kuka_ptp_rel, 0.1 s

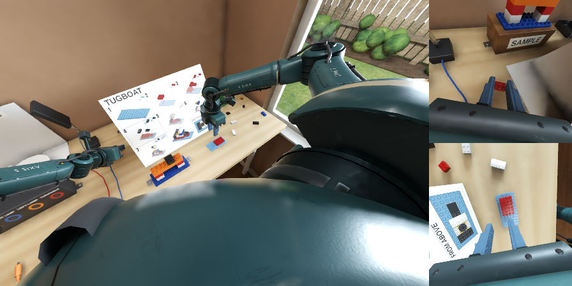R joints 81 59 -104 102 -100 71 136, 434 -301 860, 0 -1 -100, -100 0 0, 30. L joints 89 16 -140 75 -5 -16 -53, 629 74 830, 65 -40 -65, -51 -86 1, 23. Torso joints 429. Base. Head -37 54. Camera 88 -45 1348, 47 -36 -80, -61 -79 0

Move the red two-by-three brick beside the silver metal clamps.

R: PTP_REL {A1 0.14, A2 0.06, A3 0.06, A4 0.05, A5 0.13, A6 0.15, A7 -0.06}
L: PTP_REL {A1 0.47, A2 2.61, A3 1.00, A4 5.52, A5 1.18, A6 -3.39, A7 -3.17}
L: GRIP(0.4)
SET_torso({t1 -1.5})
